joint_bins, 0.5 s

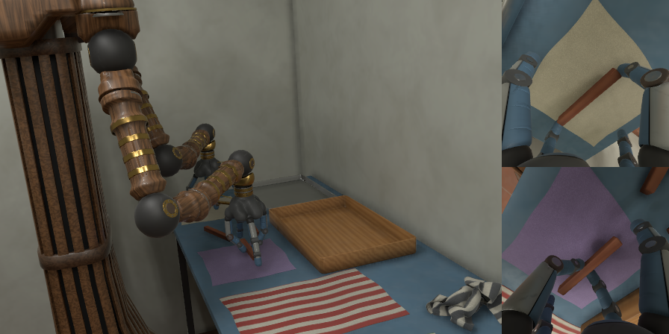R joints 86 34 -126 121 27 -98 49, 417 -166 43, 0 0 -100, 100 1 0, 13, tips 0 -16 178, 115 0 177, 0 17 178, -116 0 177. L joints -70 38 125 121 -30 -95 25, 395 378 43, 0 0 -100, 0 -100 0, 155, tips 0 90 179, 116 0 177, 0 -84 179, -120 0 176. Torso joints 512. Base. Camera 98 -1669 725, 22 94 -26, 97 -25 -8

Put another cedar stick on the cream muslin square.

128 128 127 123 127 132 127 0 128 128 128 128 128 128 128 128 128 128 128 128 128 128 130 124 129 133 129 182 128 128 128 128 128 128 128 128 128 128 128 128 128 128 128 128
